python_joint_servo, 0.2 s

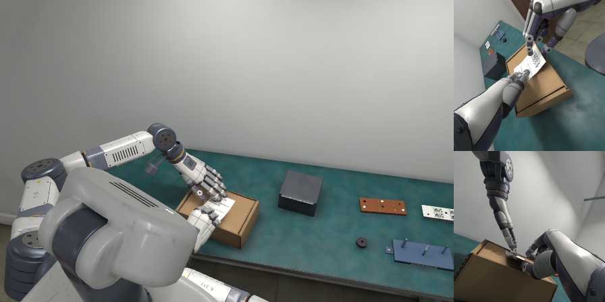R joints 36 -3 -91 88 -56 -96 96, 486 139 104, 81 2 -58, 58 -13 81, 5, tips 15 32 125, 16 61 126, 6 43 74, -10 40 66, -21 39 60. L joints 59 49 -66 84 92 -68 -59, 567 245 74, 5 15 -99, -12 98 14, 30, tips 55 -103 75, 27 -143 97, 4 -154 101, -18 -145 98, -40 -123 85. Torso joints 718. Camera -83 -240 1028, 63 34 -70, 45 -89 -3
right.servo_j([0.623, -0.057, -1.591, 1.543, -0.970, -1.670, 1.670])
right.gripper.move(0.005)
right.move_thumb(0.015, 0.032, 0.125)
right.move_index(0.016, 0.061, 0.126)
right.move_middle(0.006, 0.043, 0.074)
right.move_ring(-0.010, 0.040, 0.066)
right.move_little(-0.021, 0.039, 0.060)
left.servo_j([1.029, 0.854, -1.156, 1.462, 1.613, -1.178, -1.023])
left.gripper.move(0.030)
left.move_thumb(0.055, -0.103, 0.075)
left.move_index(0.027, -0.143, 0.097)
left.move_middle(0.004, -0.154, 0.101)
left.move_ring(-0.018, -0.145, 0.098)
left.move_little(-0.040, -0.123, 0.085)
torso.move(0.718)

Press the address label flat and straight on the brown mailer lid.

right.servo_j([0.622, -0.057, -1.591, 1.544, -0.969, -1.670, 1.668])
right.move_thumb(0.015, 0.031, 0.124)
right.move_index(0.016, 0.062, 0.125)
right.move_middle(0.006, 0.043, 0.073)
left.servo_j([1.037, 0.844, -1.171, 1.453, 1.587, -1.191, -1.004])
left.gripper.move(0.015)
left.move_index(0.027, -0.144, 0.097)
left.move_middle(0.002, -0.145, 0.110)
left.move_ring(-0.018, -0.145, 0.097)
left.move_little(-0.040, -0.122, 0.085)
